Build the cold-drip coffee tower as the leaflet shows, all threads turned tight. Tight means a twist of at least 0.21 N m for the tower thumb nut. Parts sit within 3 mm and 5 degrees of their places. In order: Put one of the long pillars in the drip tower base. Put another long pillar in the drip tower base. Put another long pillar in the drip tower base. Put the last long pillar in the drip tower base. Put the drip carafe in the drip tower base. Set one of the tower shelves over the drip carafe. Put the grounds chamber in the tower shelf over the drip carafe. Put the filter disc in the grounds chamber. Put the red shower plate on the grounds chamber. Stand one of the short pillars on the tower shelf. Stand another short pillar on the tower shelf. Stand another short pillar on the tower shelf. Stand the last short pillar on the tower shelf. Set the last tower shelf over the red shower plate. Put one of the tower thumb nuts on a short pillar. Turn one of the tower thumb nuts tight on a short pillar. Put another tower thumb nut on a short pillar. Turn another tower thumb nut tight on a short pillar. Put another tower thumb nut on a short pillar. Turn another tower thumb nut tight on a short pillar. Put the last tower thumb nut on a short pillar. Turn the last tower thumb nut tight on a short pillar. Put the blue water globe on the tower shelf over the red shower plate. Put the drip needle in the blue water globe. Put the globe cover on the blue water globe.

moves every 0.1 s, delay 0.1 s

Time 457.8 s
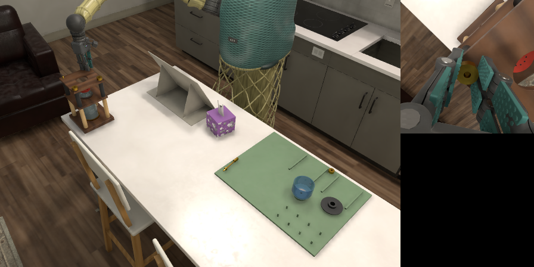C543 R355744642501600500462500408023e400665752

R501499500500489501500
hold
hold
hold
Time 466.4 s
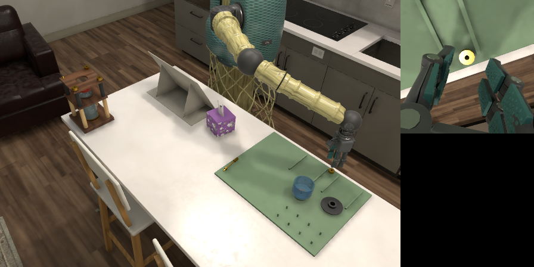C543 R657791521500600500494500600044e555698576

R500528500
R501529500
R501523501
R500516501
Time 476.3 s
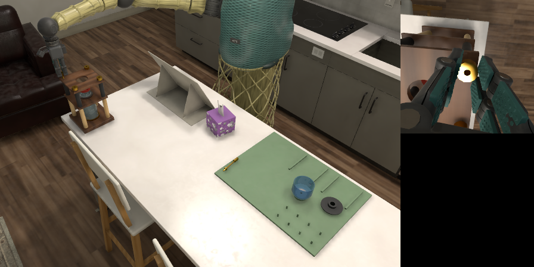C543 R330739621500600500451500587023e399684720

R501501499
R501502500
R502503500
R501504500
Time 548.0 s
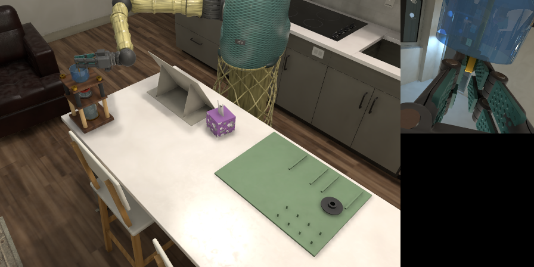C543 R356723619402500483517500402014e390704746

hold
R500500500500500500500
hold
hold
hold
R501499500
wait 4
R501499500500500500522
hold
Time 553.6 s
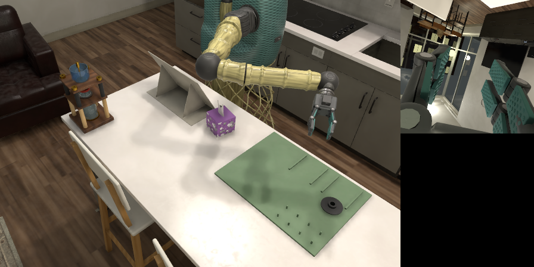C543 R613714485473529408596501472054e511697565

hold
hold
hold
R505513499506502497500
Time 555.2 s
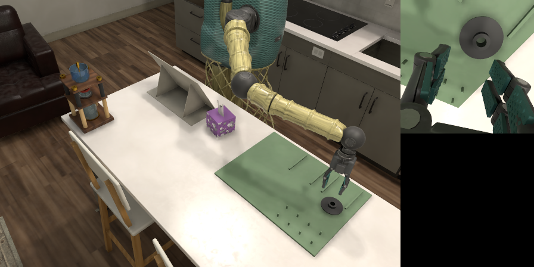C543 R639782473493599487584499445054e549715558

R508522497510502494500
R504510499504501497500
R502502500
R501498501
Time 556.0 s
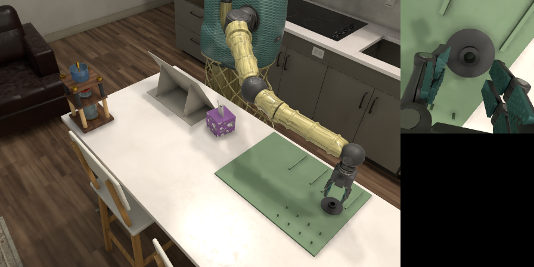C543 R643791471500600500582500442054e560722559

R501525500
R501527499
R502523500
R501515501
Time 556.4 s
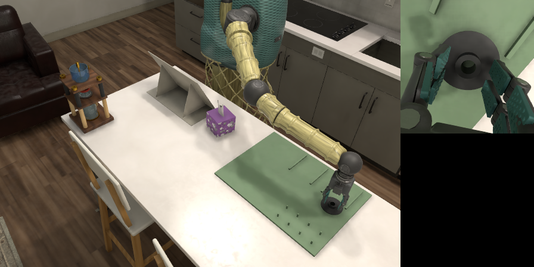C543 R643802471500600500582500442055e563727560

R500507501
hold
hold
R500499501500500500460
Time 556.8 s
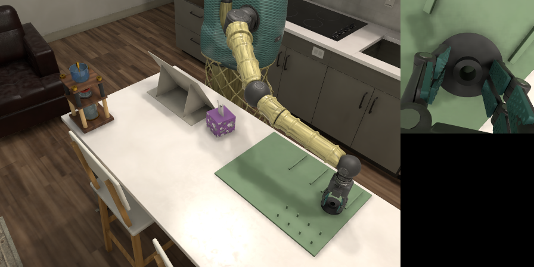C543 R643805471500600500582500442055e564729560

R501499501500500500460
R500499501500500500460
R500499501500500500490
R500499501500500500490
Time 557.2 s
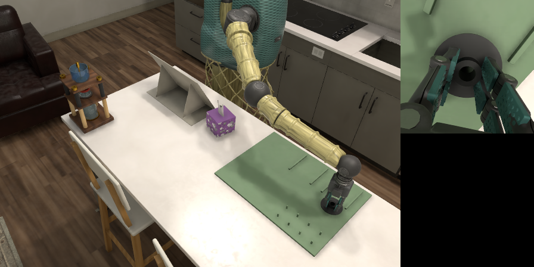C543 R643806471500600500582500442032e564729560

R501499501500500500490
hold
hold
R500499500
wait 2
R500499501
hold
R500493501
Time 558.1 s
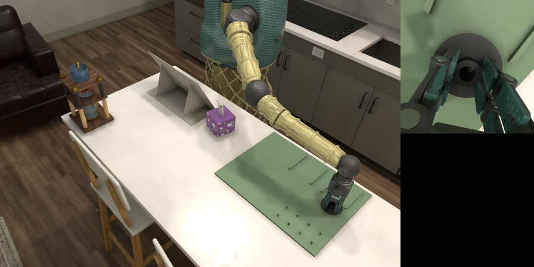C543 R643806471500600500582500442032e564729560

R501481501
R508469507500498500500
R519460516500494500500
R527456523500492501500
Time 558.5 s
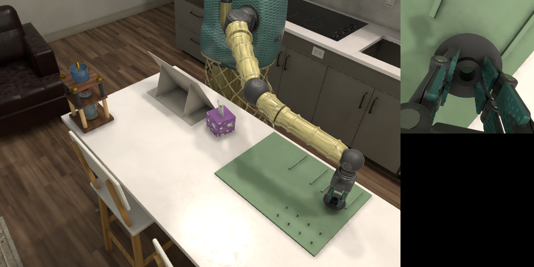C543 R646796473500600500583500444032e563725560

R531455526500491501500
R533457527501491500500e509486500
R533457527501490500500
R534457527501490500500
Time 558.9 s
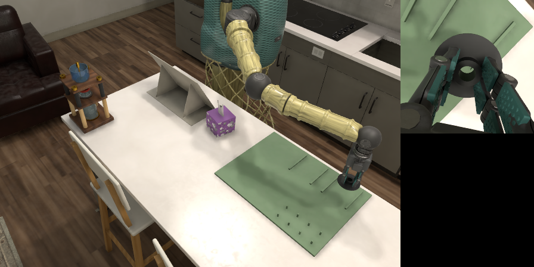C543 R659777484500600500590500456032e564717559

R534456527500491500500
R533456527500491500500
R533456527500490500500
R534456527501490500500
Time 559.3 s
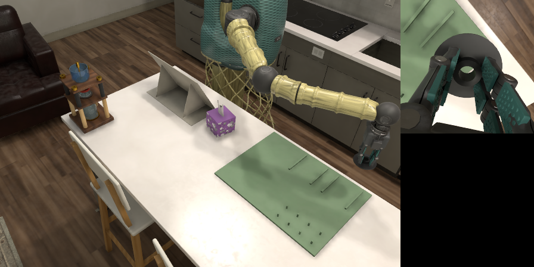C543 R674758495500600499595500470032e571709559

R534457527501491500500
R533457526500491500500e525484507
R532456526500491500500
R533456527500491500500
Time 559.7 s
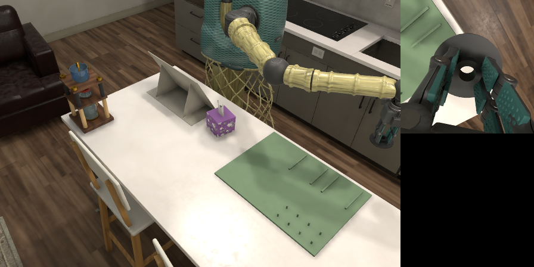C543 R689739507500600500599500484032e582701562

R533456526500492500500
R530459525500494500500
R527463523500495500500
R522471518
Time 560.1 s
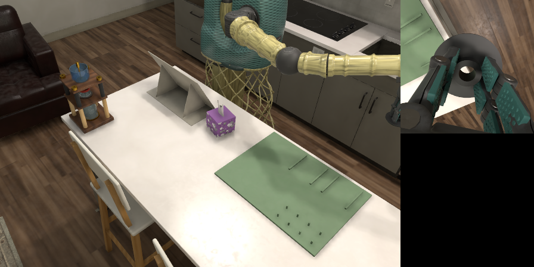C543 R702720518500600500600500495032e594691567

R516480513499499500500
R509489508500499500500
R503495502
hold
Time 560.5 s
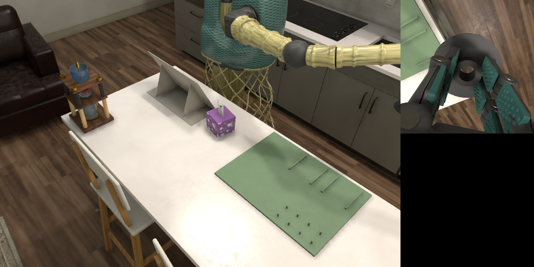C543 R708713522500600500600500498032e602685570

hold
hold
hold
R499499501
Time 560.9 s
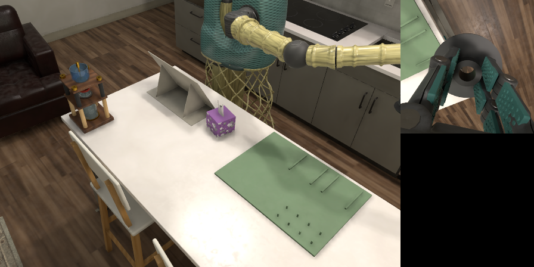C543 R708713522500600500600500498032e602685571

R498500500
hold
hold
hold
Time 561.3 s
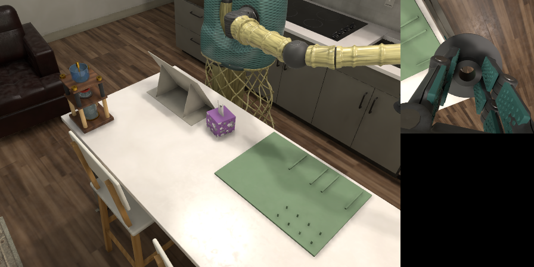C543 R708713522500600500600500498032e602685570

hold
B500500497
R500499501 B500500491
B500500484
B500500478
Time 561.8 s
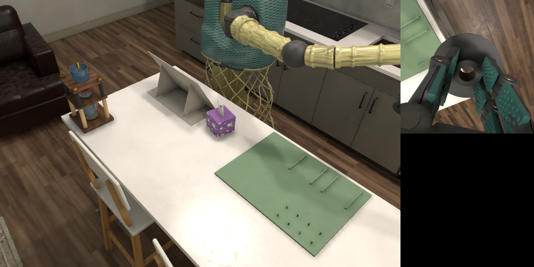C543 R706713521500600500600500497032e600685570

R498499500 B500500471
B500500465
R499499500 B500500459
R499499500 B500500453
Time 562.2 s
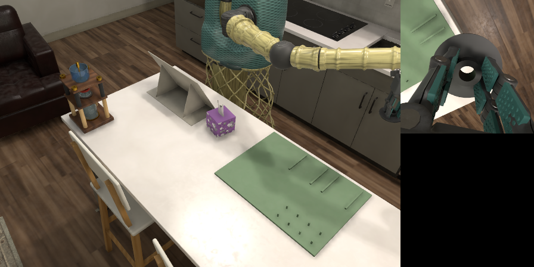C543 R686713510500600500599500488032e585685569

B500500448
R499499500 B500500443
B500500438
R499499501 B500500434
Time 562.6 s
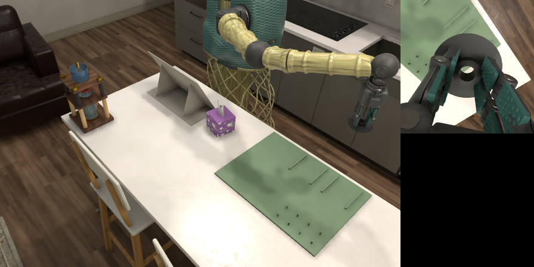C543 R648713496500600500596500472032e558685570

B500500430
R499499501 B500500426
B500500423
B500500422
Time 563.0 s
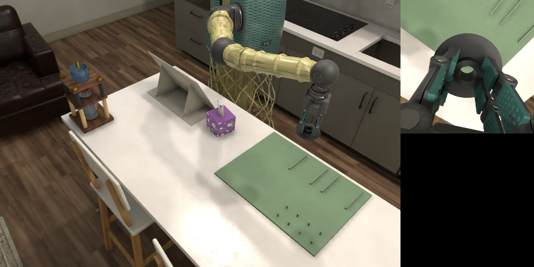C543 R594713487500600500588500453032e521685578

B500500420
B500500418
B500500417
B500500417
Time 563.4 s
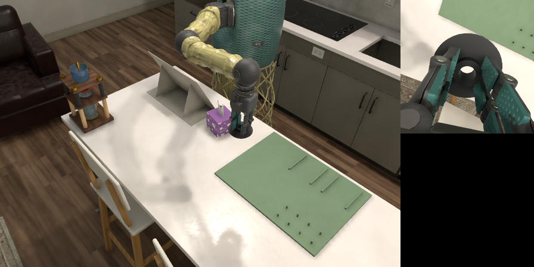C543 R531713491500600500574500432032e483686597

B500500417
R501499501 B500500418
B500500419
B500500421
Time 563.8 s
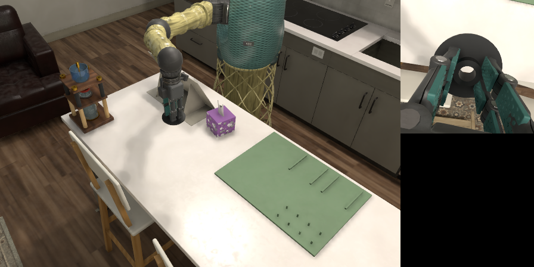C543 R469713511500600500554500416032e450686626

B500500423
B500500426
B500500430
R502499500 B500500434
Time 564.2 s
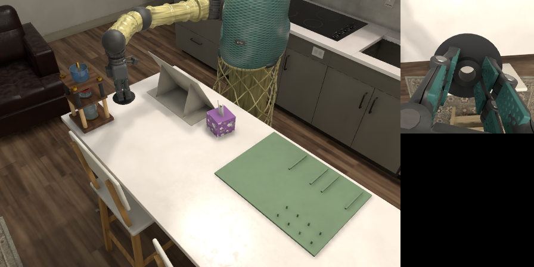C543 R418713543500600500533500405032e427686660

R502499499500500501500 B500500437
B500500442
B500500447
R502499499 B500500452
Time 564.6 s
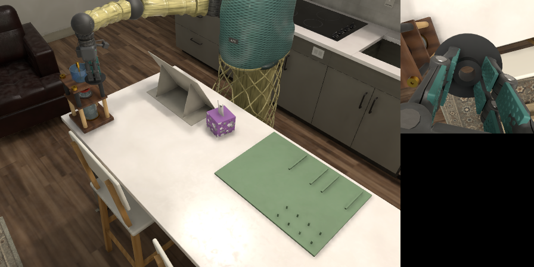C543 R383713578500600500514500401032e414685690

B500500458
R502499499 B500500464
B500500470
B500500476
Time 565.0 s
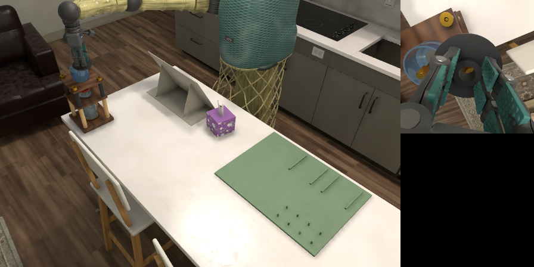C543 R363713605500600500500500400032e409685712

B500500483
R502499497 B500500490
hold
hold
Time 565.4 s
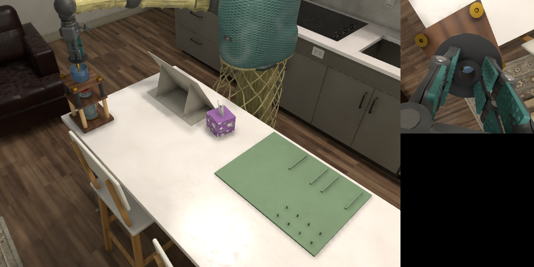C543 R356713617500600500495500400032e408685722

hold
hold
hold
R495503503500501500500
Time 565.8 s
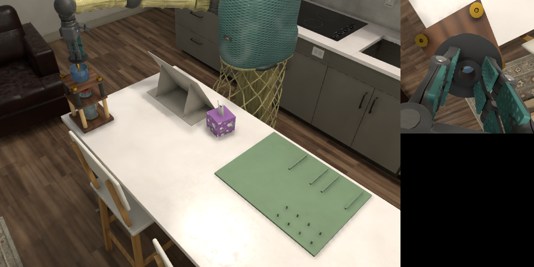C543 R357713617500600500495500400032e408685721

R491507506
R491509507499501500500
R494509505
R497505502500501500500
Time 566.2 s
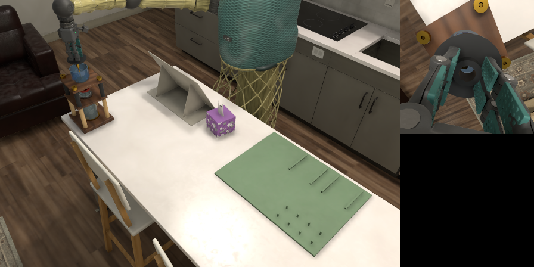C543 R354715619500600500493500400032e407687723

R500501500
hold
hold
hold
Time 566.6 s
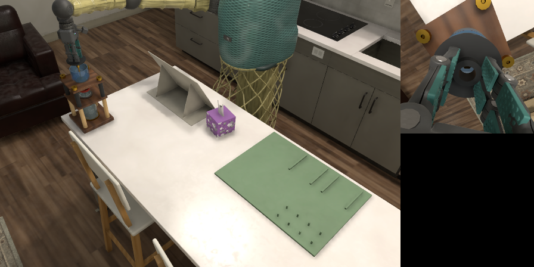C543 R353717619500600500493500400032e407687723

hold
R500500500
R500500500
hold
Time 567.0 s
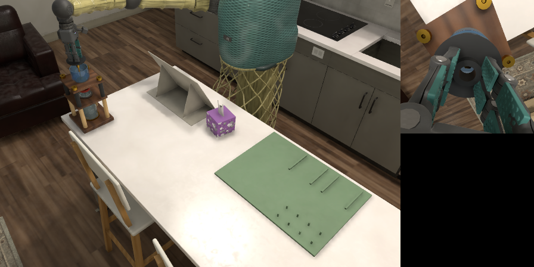C543 R353717619500600500493500400032e407687724

hold
R501503500
R502507499
R501509499
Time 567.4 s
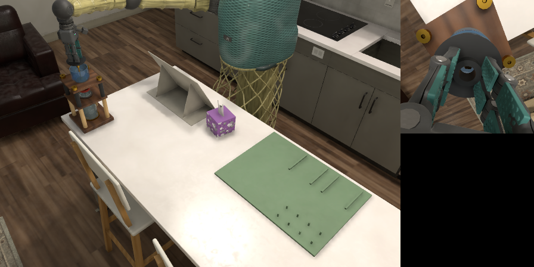C543 R353718619500600500493500400032e407688724

R501508499
R501504500
hold
hold
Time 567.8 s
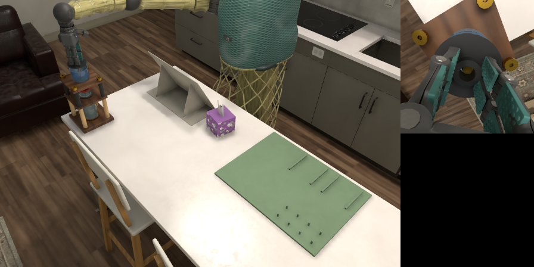C543 R353721619500600500493500400032e406689724

hold
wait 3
R501499499
hold
hold
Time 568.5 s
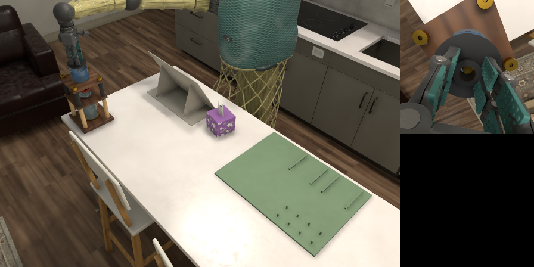C543 R353721619500600500493500400032e406689724

hold
R501507500
R501514500
R501515500
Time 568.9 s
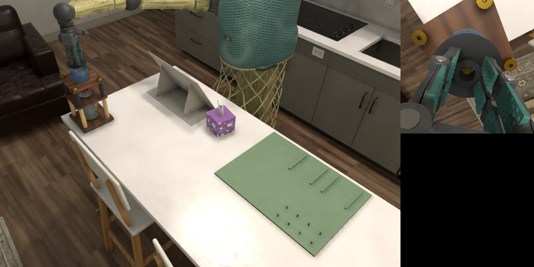C543 R353722619500600500493500400032e406690724

R501512500
R501506500
hold
hold
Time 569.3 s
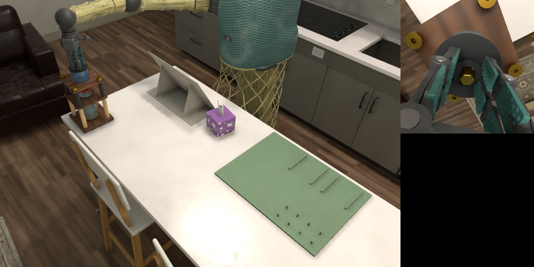C543 R353727619500600500493500400032e405692725

R500500500
R500500500500499500522
hold
hold
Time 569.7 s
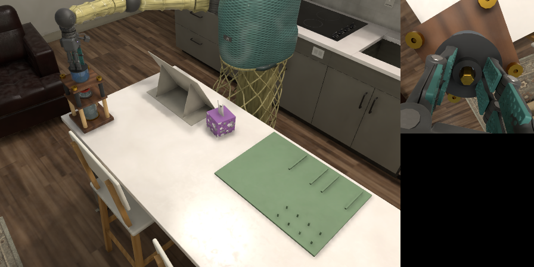C543 R353727619500600500493500400048e406692725

hold
R501498500
R501488500
R503477501
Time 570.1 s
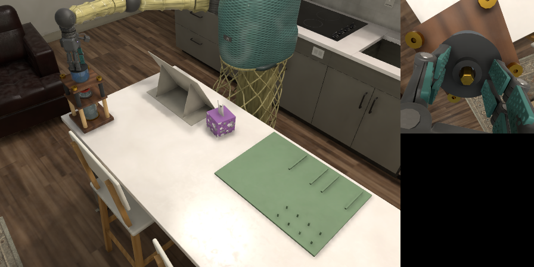C543 R353727619500600500493500400054e406692725

R512472509
R523474518
R530481527e490487541
R535491532e490484548
